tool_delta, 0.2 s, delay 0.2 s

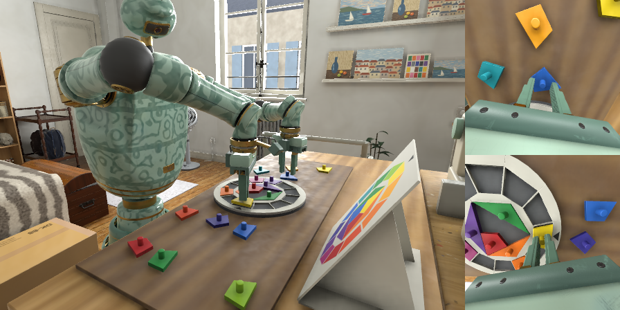R 28 293 682, 0 100 1, -24 1 -97, 11. L 188 306 918, -1 100 0, 77 0 -64, 32. Base. Camera 1143, 0 26 96, 100 1 0

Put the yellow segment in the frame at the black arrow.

R500500510500500500489 L500501506500500500500 B500500500
